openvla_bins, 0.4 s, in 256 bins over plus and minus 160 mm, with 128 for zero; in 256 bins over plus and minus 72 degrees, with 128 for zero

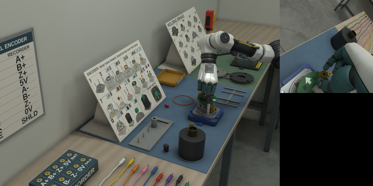R 286 17 1448, -1 88 47, -12 46 -88, 9, tips 17 30 125, 16 65 125, 7 43 73, -10 40 66, -22 40 59. Base. Camera 797, 0 -89 -46

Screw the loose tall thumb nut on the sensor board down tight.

127 130 128 128 107 116 28 128 128 128 128 128 128 128 128 128 128 128 128 129 127 128 128 128 128
